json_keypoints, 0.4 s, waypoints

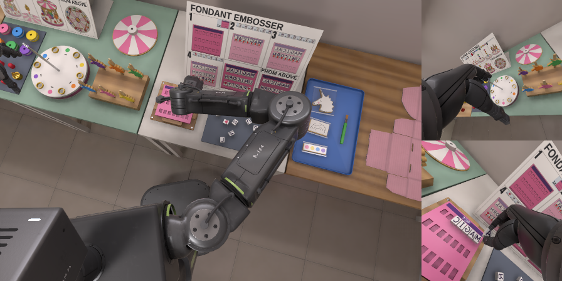R 491 -214 85, 0 0 -100, 94 -35 0, 7, tips 13 26 104, 13 53 105, 6 37 53, -8 35 47, -18 35 43. L 511 204 350, 0 0 -100, -100 0 0, 81, tips 13 10 103, 18 -89 104, 3 -90 105, -11 -90 102, -24 -88 86. Base. Camera 140 -239 909, 20 -2 -98, -17 -99 -1
{"right": {"points": [491.2, -213.7, 205.5, 478.1, -209.1, 85.5, 503.4, -218.5, 85.4], "thumb": [12.7, 25.6, 103.8], "index": [12.9, 53.2, 104.8], "middle": [5.7, 37.3, 52.7], "ring": [-8.1, 35.1, 47.2], "little": [-18.3, 35.2, 43.0]}, "left": {"points": [510.9, 203.7, 469.7, 460.4, 204.0, 349.8, 561.0, 204.0, 349.6], "thumb": [12.6, 10.3, 103.3], "index": [17.8, -89.0, 104.3], "middle": [3.3, -89.5, 105.2], "ring": [-10.6, -90.1, 102.1], "little": [-23.7, -87.9, 85.7]}, "base": [0.0, 0.0, 0.000]}

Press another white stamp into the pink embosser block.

{"right": {"points": [524.6, -134.2, 184.5, 515.7, -130.5, 64.5, 534.0, -138.6, 64.5], "thumb": [13.6, 37.0, 100.2], "index": [14.8, 41.3, 100.9], "middle": [5.7, 36.9, 53.4], "ring": [-8.2, 34.8, 47.4], "little": [-18.1, 35.3, 43.0]}, "left": {"points": [511.1, 205.1, 469.5, 460.5, 205.2, 349.6, 561.1, 205.2, 349.4]}, "base": [0.1, 0.1, 0.000]}
